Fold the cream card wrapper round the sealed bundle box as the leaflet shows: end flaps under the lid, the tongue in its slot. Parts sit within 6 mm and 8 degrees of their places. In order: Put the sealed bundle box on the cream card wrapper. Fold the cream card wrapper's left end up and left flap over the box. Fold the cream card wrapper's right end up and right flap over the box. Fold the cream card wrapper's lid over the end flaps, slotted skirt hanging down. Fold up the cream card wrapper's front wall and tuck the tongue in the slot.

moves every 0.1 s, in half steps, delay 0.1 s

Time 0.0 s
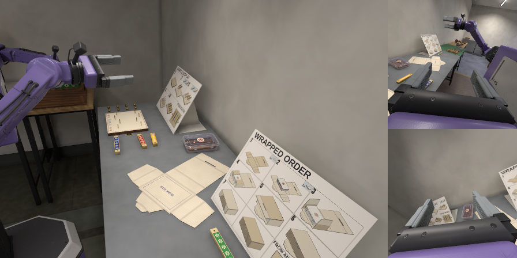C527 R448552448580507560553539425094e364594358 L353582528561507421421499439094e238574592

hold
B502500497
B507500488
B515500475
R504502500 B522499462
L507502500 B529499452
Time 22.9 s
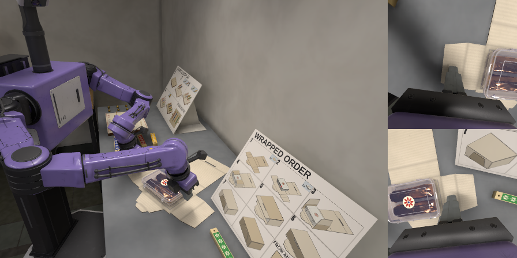C527 R501648411521594527574503432000e411590367 L450657459519597516570498429000e439612534

R502558499 L557498462
R500548500 L537500469
R498532501 L526498478
R498520501 L519498484
R500510500 L515498486
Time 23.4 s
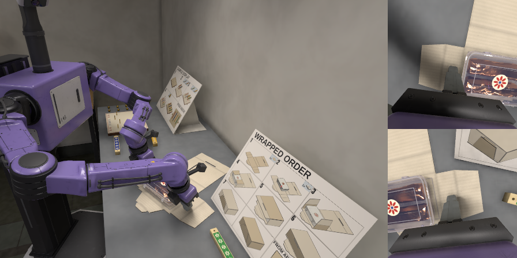C527 R501660411520594527574504433000e411595368 L461657452519597516572498431000e439610526

R500506500 L514500487
L512500488
hold
R500502500
R500488500 L493500508
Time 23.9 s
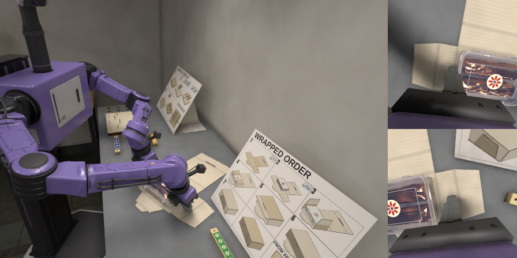C527 R501660411521594527574503432000e411595368 L464657449519597516572497431000e438609523

R500468500 L483500519
R500444500 L465500535
R498432501 L448500546e504518551
R498442501 L431502548501504502500
R500460500 L424504540502506503500
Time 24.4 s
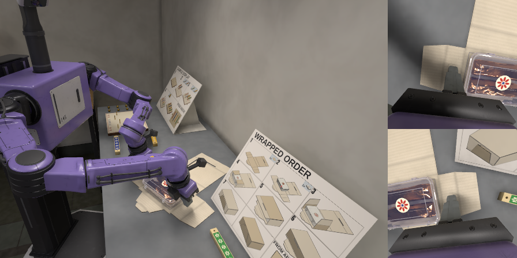C527 R501653411521594527574503432000e411592367 L459657454520597515572496431000e439611529

R500480500 L442504524
R500492500 L469502511
hold
hold
hold
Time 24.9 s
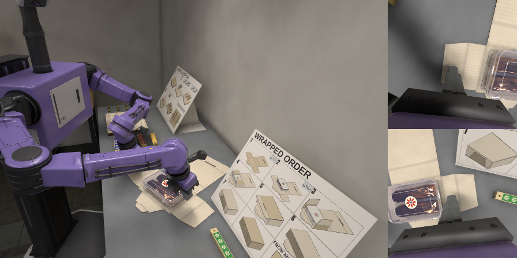C527 R501647411520594527574503432000e411590367 L449658459519597515570498429000e439613535

hold
R495502503502500499540 L477500520492504514500
R492504507503500498540 L458504539483506526500
R489508509502500496540 L454512543476504530500
R490508511502500496540 L465520535476500526500
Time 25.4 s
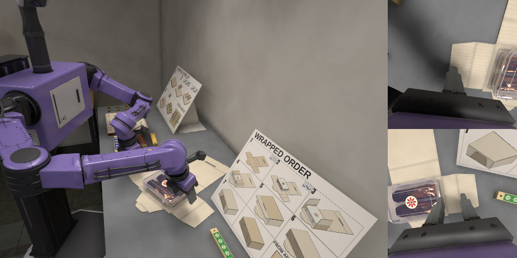C527 R500648412521594528574504433050e410590366 L444658463510599509568500427000e438616539

R491514508502500496533 L482526517483498519500
R495520503503500498500 L495524503490498511500
R497524502 L507516492
R498522501 L514508487
R498518501 L514504487
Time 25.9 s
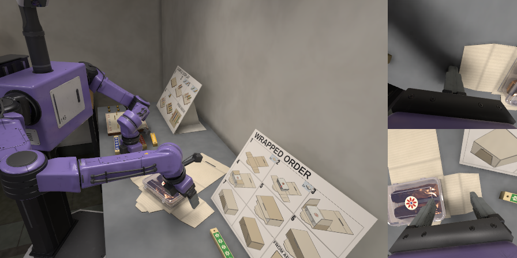C527 R498651413523593530574503433082e409592365 L441662466499600499569500428000e433625548

L510502489
L508496493507500496500
L506492494512500488500
L506486494518500483500
L506480494518500480500
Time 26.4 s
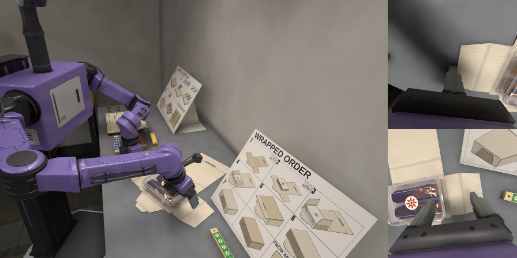C527 R498651413523592531574504433082e409592365 L442661465503600504569501428000e435622545

L508474493520494479500
L511468491516488477500
L514462487504488475500
L517458485493496472500
L520456483485504470500
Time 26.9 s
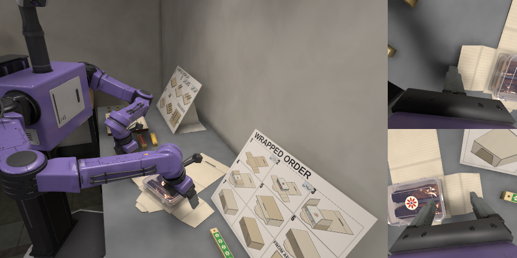C527 R498651413523592531574504433082e409592365 L443655464518597515574497433000e440613538

L524454481483508471500
L532458475482508473500
L538466471483508475500
R500518500 L548476467486506480500
L554484462489506485500
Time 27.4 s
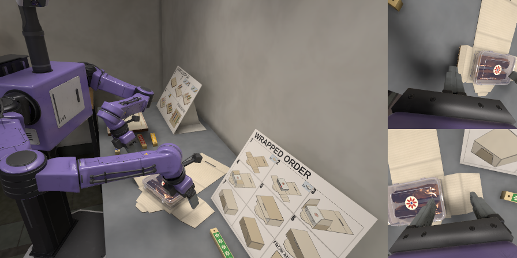C527 R498651413523592531574504432082e409592365 L448645459538592502567474431000e441609540

L558490452493506495500
L551488445494508501500
L548492447489506509500
L545502450485504514500
L541512460482502517500
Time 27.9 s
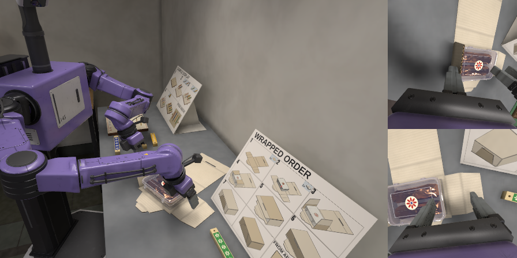C527 R498651413522592531574505433082e409592365 L459642449539592494564469430000e440610534

L536518470483500519500
L528522477488500519500
L522528482491498517500
L516528488497498515500
L510528494502498515500
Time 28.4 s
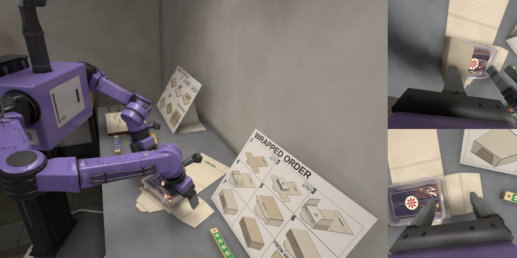C527 R498651413523592531574504433082e409592365 L465646443525596484568471433000e437616531

L504534500508500514500
L501538502510500513500
L499532503510498508500
hold
L501520502
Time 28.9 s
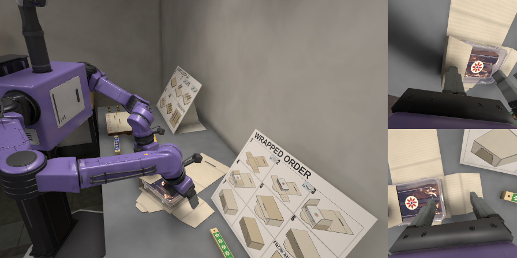C527 R498651413523592531574504432082e409592365 L466650442517598488571480432000e437616528

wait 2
R503502498
R509490492495500503500
R528496465485498511500
R548510439476496519500
R547528438470492524500
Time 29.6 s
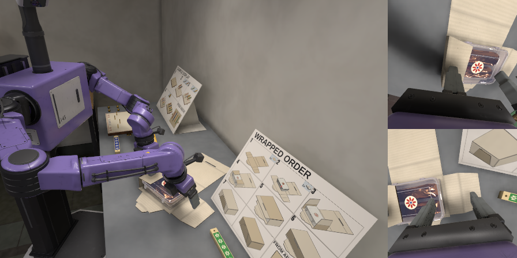C527 R500650411521594528574504433082e410591366 L466650442517598489571480432000e437616528

R535536456468490525500
R517544478470492527500
R508548493474496527500
R500544500482500520500
R498534504488500512500
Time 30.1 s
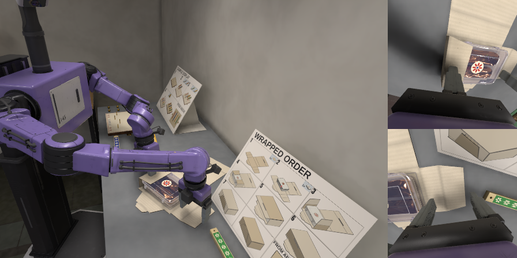C527 R506658403500600508577505436082e425589384 L466650442517598489571480432000e437615528

R492520507
R488508512
R490502511
R494500506
R496496505507500496500
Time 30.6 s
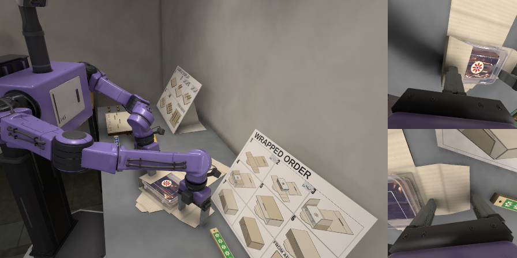C527 R504662404496600502576504436083e426590387 L466650442517598489571480432000e437615528

R496492505513500490500
R496488505520500486500
R497484506523500484500
R497476511525506483500
R496468514523514484500
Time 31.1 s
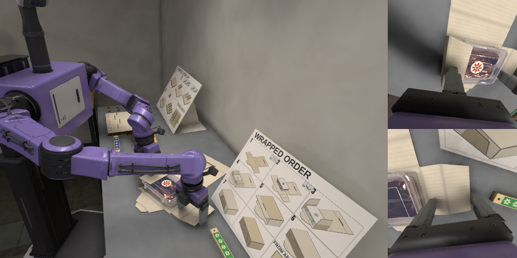C527 R504659404504599511577504436083e421590379 L466650442516598489571480432000e437615528

R493460516522512487500e458506453
R488456516521506488500
R484452516522500487500
R480450521524498486500
R476452526526498485500
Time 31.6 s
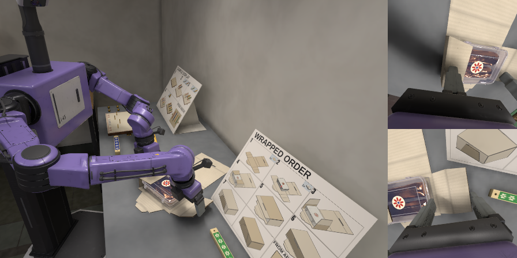C527 R502651407518595526573505432083e413591369 L466650442517598489571480432000e437615528

R473454530528498484500
R470460536529498483500
R465466539529496483500
R452470537529496478500
R443474533526496478500
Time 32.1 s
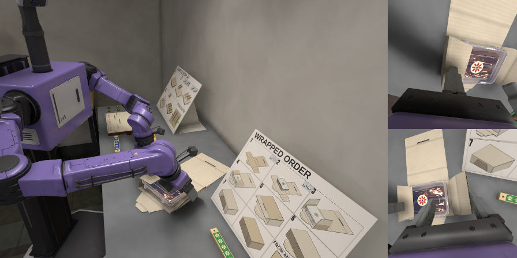C527 R496641414529585544575508434083e402592359 L466650442517598489571480432000e437615528

R442482532524496477500
R448490535523498480500
R457500537523498480500
R460510535522498482500
R466518529520500483500
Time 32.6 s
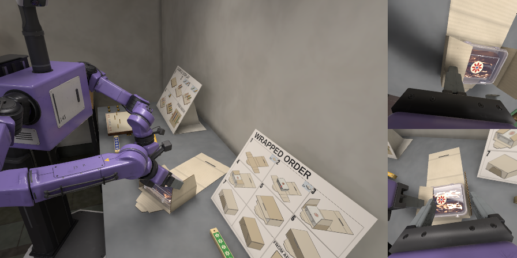C527 R484636421542569559578506437083e386594352 L466650442517598489571480432000e437615528

R472526523517500485500
R480532517513500490500
R485538514509500495500
R493540508503502498500
R499542505499506498500
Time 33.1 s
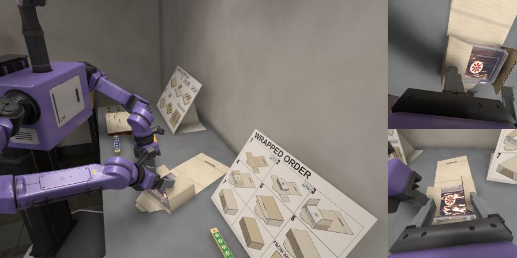C527 R478640427550556566578504438082e379596350 L466650442517598489571480432000e437615528

R503544505496510498500
R505546504494514497500
R505542504
R504534502
R502528499
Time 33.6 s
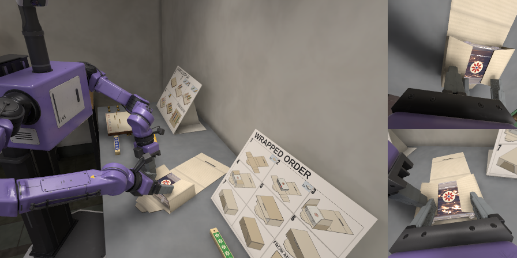C527 R477648428557555561574499432082e378597350 L466650442517598489571480432000e437615528

hold
hold
R503524498 L508494514508500502500e504492502
R505522497 L515476530513500502500
R506518494 L530474559515494503500
